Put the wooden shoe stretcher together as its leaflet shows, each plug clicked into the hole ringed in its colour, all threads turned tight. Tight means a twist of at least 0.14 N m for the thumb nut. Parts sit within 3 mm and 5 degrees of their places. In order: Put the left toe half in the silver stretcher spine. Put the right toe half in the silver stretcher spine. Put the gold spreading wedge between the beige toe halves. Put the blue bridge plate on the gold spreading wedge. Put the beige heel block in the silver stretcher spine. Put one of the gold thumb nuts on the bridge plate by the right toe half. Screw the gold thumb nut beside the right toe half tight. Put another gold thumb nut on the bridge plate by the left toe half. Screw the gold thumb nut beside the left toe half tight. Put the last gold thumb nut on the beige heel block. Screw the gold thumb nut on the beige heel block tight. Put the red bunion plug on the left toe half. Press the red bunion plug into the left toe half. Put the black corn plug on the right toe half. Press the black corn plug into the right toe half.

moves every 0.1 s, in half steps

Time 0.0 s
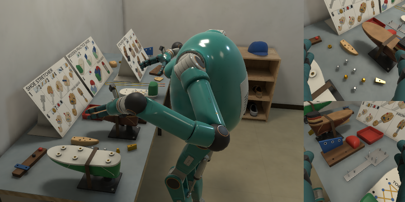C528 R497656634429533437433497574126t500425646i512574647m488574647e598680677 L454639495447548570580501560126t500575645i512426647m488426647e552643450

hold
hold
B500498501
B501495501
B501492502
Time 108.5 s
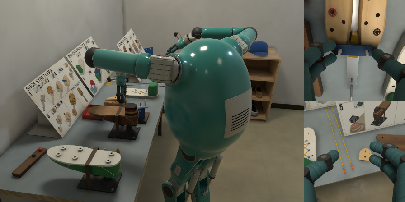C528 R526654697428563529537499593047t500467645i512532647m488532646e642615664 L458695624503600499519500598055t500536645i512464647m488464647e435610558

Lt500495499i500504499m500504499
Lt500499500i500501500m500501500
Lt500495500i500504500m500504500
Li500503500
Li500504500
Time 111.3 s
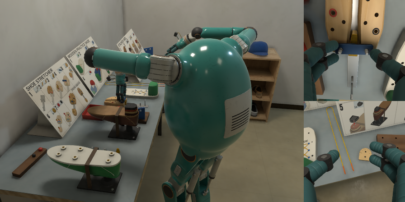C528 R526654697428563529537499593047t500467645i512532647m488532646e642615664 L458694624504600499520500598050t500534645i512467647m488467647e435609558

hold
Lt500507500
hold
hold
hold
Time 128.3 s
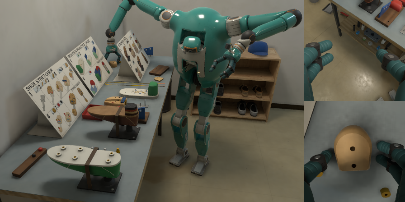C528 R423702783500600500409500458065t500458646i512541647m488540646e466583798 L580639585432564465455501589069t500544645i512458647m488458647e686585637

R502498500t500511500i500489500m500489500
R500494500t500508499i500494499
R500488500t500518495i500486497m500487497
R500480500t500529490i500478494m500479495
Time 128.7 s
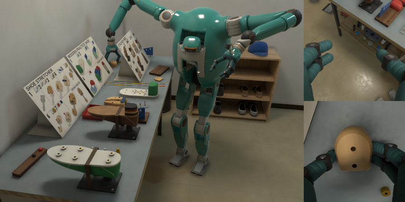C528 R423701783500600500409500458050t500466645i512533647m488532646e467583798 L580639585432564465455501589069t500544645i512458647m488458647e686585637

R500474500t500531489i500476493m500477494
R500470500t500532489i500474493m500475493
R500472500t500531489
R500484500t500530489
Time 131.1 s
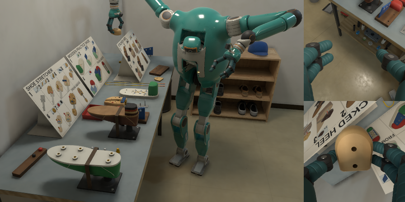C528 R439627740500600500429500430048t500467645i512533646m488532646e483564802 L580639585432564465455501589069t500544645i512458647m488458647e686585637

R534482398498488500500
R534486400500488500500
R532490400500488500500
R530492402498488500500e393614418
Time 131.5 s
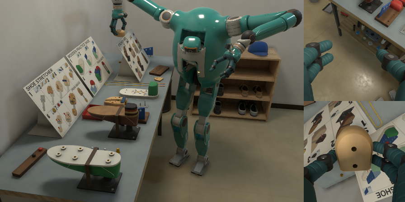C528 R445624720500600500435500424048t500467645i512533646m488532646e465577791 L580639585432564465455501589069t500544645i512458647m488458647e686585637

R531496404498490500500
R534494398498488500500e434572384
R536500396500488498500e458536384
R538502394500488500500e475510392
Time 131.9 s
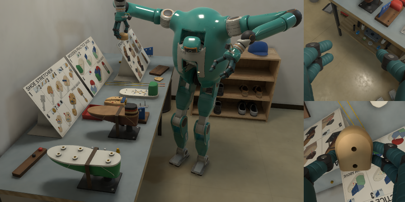C528 R454623695501600500442500418048t500467645i512533646m488532646e450594768 L580639585432564465455501589069t500544645i512458647m488458647e686585637

R536504396500488500500e490490399
R536510394500488498500e498482402
R536506394498488500500e507474407
R538514394498488500500e513474408
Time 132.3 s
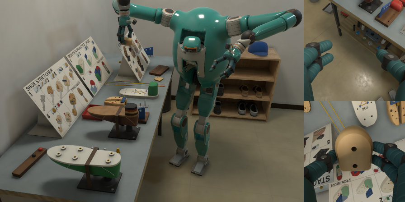C528 R461625672500600500450500414048t500467645i512533646m488532646e449590746 L580639585432564465455501589069t500544645i512458647m488458647e686585637

R538516394498488500500e517482408
R536522396498486500500e521498405
R534528398498486500500
R532532400498488498500
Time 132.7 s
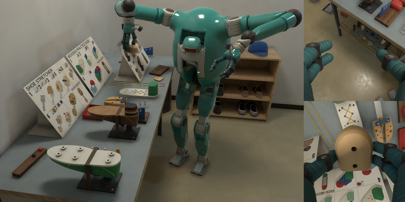C528 R468630653500600500457500410048t500467645i512533646m488532646e454589725 L580639585432564465455501589069t500544645i512458647m488458647e686585637

R532544402498488498500
R531558410498488500500
R528570419498488500500
R523584431498488500500
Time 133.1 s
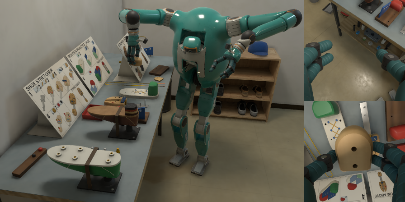C528 R476644631501600500467500406048t500467645i512533646m488532646e462595706 L580639585432564465455501589069t500544645i512458647m488458647e686585637

R517596448498488500500
R511604465498488500500e517548472
R506608477498488500500e510554483
R505610485498488500500e507562491
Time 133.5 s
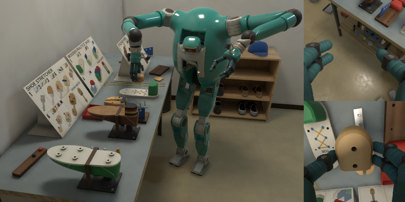C528 R478666624500600500476500403048t500467645i512533646m488532646e466606699 L580639585432564465455501589069t500544645i512458647m488458647e686585637

R503614494500490498500
R502596496498490500500
R500578498498492500500
R500550500498494500500
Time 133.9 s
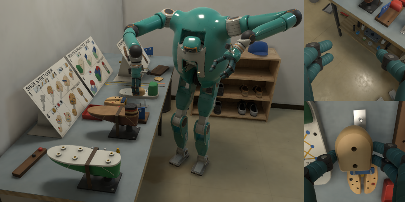C528 R478686624501600500482500402048t500467645i512533646m488532646e468618698 L580639585432564465455501589069t500544645i512458647m488458647e686585637

R500520500
R500502500500500500500
hold
hold
R509502491
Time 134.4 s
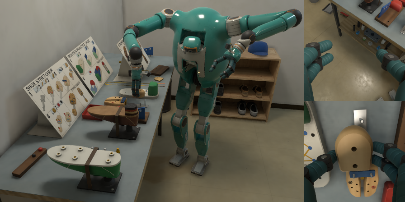C528 R478687624500600499483499401048t500467645i512533646m488532646e468620698 L580639585432564465455501589069t500544645i512458647m488458647e686585637

R524504480
R532506475
R528508479500500502500
R519508486
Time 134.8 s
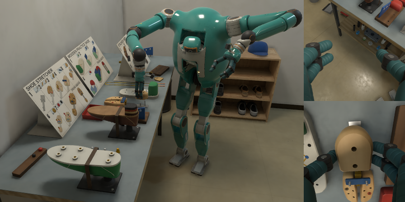C528 R484688619500600499483499401048t500467645i512533646m488532646e473621693 L580639585432564465455501589069t500544645i512458647m488458647e686585637

R508508495
R500506500
R498506500
R500506500
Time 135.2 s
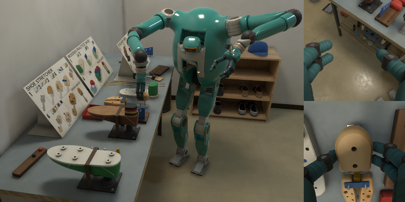C528 R484690618500600499483499401048t500467645i512533646m488532646e474621693 L580639585432564465455501589069t500544645i512458647m488458647e686585637

R500506500
R500506500
hold
hold
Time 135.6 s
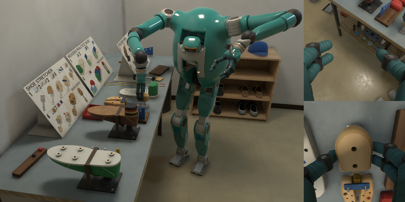C528 R484691618500600499483499401048t500467645i512533646m488532646e474622693 L580639585432564465455501589069t500544645i512458647m488458647e686585637

hold
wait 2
R500502500
hold
hold
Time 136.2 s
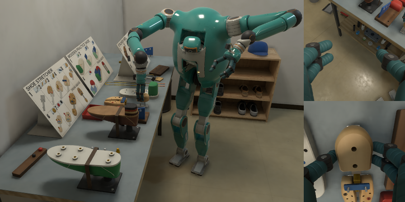C528 R484691618500600499483499401048t500467645i512533646m488532646e474622693 L580639585432564465455501589069t500544645i512458647m488458647e686585637

hold
R500504500
R500508502
R500510502
R500508500
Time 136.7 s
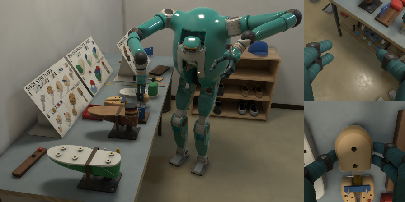C528 R485692619500600499483499401048t500467645i512533646m488532646e474623693 L580639585432564465455501589069t500544645i512458647m488458647e686585637

hold
R500504498
hold
R500500500
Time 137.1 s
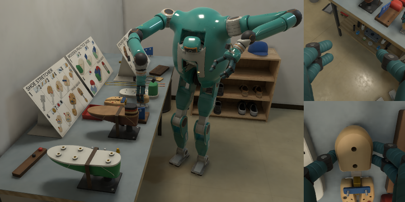C528 R485694618500600499483499401048t500467645i512533646m488532646e475623692 L580639585432564465455501589069t500544645i512458647m488458647e686585637

R500500502
R500502502
hold
R498502500
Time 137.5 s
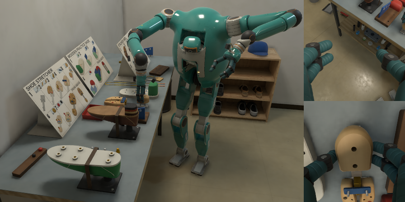C528 R485694619500600499483499401048t500467645i512533646m488532646e475624693 L580639585432564465455501589069t500544645i512458647m488458647e686585637

R500502500
R500504500
R500502500
hold
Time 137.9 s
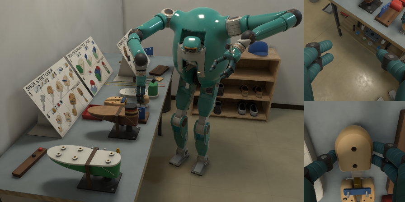C528 R485694619500600499483499401048t500467645i512533646m488532646e475624693 L580639585432564465455501589069t500544645i512458647m488458647e686585637

hold
R500508500
R500516500
R500516500
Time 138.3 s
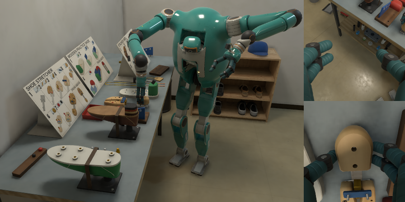C528 R485696619500600499483499401048t500467645i512533646m488532646e475625693 L580639585432564465455501589069t500544645i512458647m488458647e686585637

R500508498
R500506500
R500506500
R500508500
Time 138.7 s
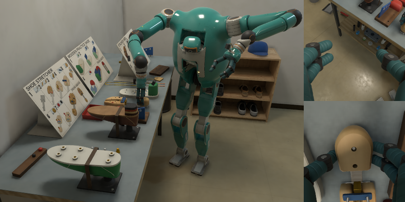C528 R485698619500600499483499401048t500467645i512533646m488532646e476626692 L580639585432564465455501589069t500544645i512458647m488458647e686585637

R500508500
R500512500
R500514500
R500514500
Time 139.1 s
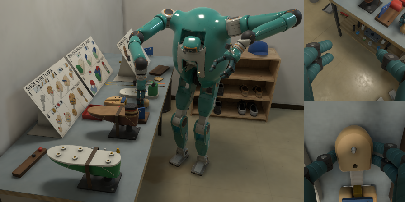C528 R485700619500600499483499401048t500467645i512533646m488532646e476627692 L580639585432564465455501589069t500544645i512458647m488458647e686585637

R500512500
Rt500528491
R500506500
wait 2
Rt500515497i500487498m500487498
Rt500501500i500500501m500500501
